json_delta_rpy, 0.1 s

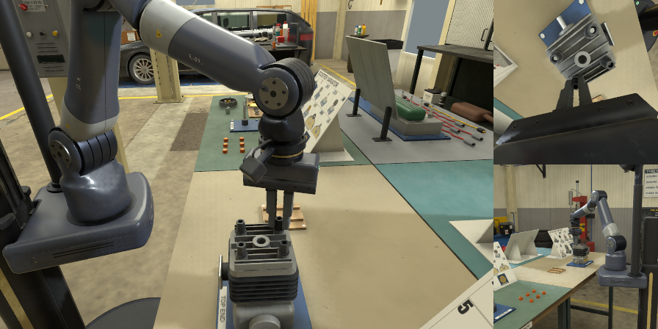R 405 -338 190, -1 0 -100, -84 54 1, 13. Base. Camera 243 -713 505, 25 86 -46, 96 -29 -3

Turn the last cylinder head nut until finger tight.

{"arm": {"position": {"x": 0.1, "y": 0.0, "z": 0.0}, "rotation": {"roll": -0.1, "pitch": 0.5, "yaw": -12.5}, "grip": 0.08}}
